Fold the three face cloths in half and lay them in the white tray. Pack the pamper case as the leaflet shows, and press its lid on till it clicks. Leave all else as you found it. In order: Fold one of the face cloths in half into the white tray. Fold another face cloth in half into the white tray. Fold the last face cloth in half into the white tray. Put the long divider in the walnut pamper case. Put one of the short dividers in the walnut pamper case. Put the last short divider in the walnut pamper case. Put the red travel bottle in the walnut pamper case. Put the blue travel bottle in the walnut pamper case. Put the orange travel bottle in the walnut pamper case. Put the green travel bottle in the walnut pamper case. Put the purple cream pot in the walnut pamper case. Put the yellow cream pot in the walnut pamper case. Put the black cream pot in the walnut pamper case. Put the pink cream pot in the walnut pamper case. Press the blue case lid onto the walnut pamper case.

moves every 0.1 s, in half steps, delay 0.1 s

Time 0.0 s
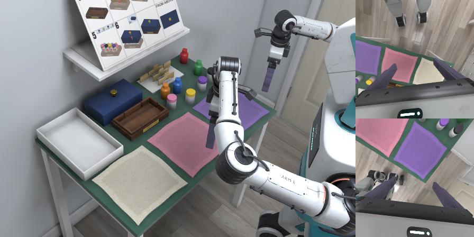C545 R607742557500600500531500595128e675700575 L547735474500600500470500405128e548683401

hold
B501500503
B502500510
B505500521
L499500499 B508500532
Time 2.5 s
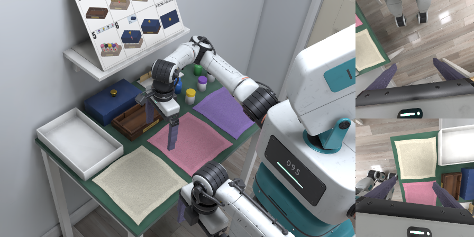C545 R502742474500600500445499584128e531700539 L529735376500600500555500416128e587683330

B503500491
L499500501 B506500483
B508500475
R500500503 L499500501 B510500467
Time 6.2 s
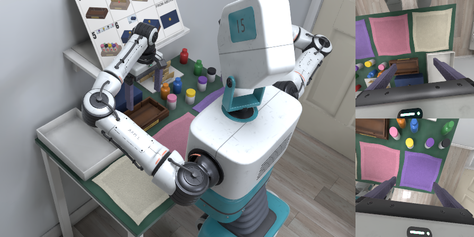C545 R572742564500600500564500577128e643700555 L486735510500600500436500423128e459683441

R489500488500506500500 L496500490500506500500
R478500477500512500492 L494502481500514500492
R466502464500520500500 L490504471500522500500
R459504453500526500486 L486504464500526500494
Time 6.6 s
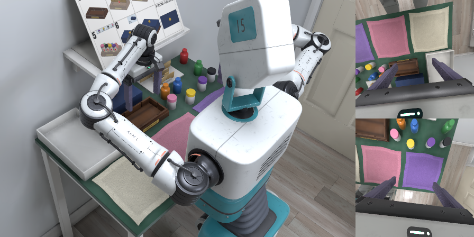C545 R568742560500600501571500570120e640696557 L485735506500600500428500430120e457684438

R458506452500530500500 L486508461500528500500
R456508450499530501495 L486510461500528500495
R456510450499528501500e462454509 L487512463499528499500
R455510452500528500494 L487514463497528500494
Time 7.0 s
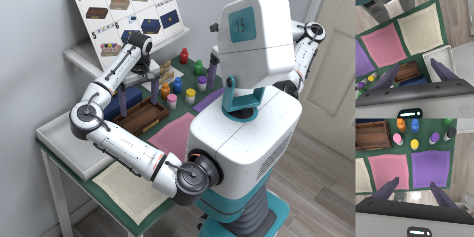C545 R558744549500600501585499553109e632687559 L482737498500600501415500447109e452687430

R455512452500528500500 L489518461499528501500
R456516450499528501495 L489520461500528500495
R458516452499528501500 L490520463500528500500
R458518452499530501494 L490522463500528500494
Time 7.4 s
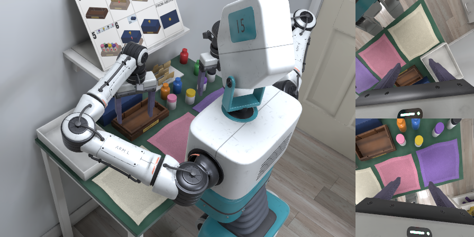C545 R549748538501600501594499533098e619677561 L479742489500600500406500467098e448691423

R455520452499530501500e438460498 L490524463499528499500
R455520452499528501495 L488526464499528499495
R456520453500528503500 L490528463500528500500e489512459
R458522452500528503495 L490528463500528500495
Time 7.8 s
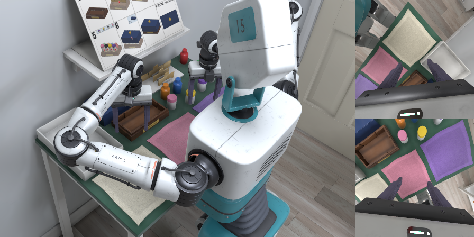C545 R539752527501600501599499511087e604669560 L477747481500600500401500489087e445695414

R456522450499528501500 L490528463499528501500
R455524452499528501494 L490530463499528501494
R458526452499528501500e424480478 L491530464500528500500
R458526452499528501495 L493530463499528499495
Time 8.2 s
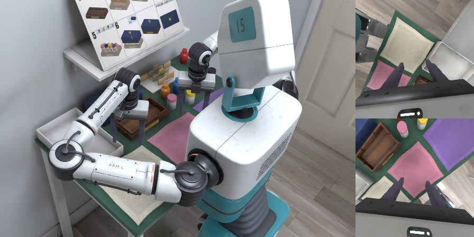C545 R529758516500600500599500490076e586664556 L475754473500600500401500511076e443699405

R458524452500530500500 L493532463500528500500
R456526450500530500494 L491534464500528500494
R455530446499528501500 L491536462500528500500
R454534445500528503494e424498459 L491540459500528500494
